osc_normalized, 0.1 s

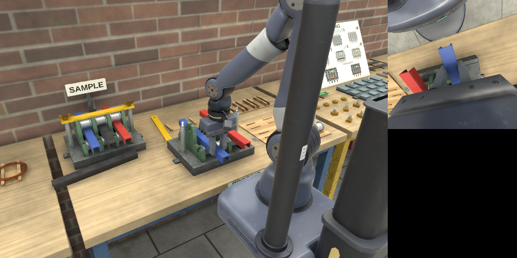R 287 84 92, -1 0 -100, 0 100 0, 28. Base. Camera -374 558 633, 75 -44 -50, -50 -86 0

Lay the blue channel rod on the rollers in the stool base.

[0.045, -0.001, 0.003, 0.000, 0.000, 0.000, 0.99, 0.000, 0.000, 0.000]
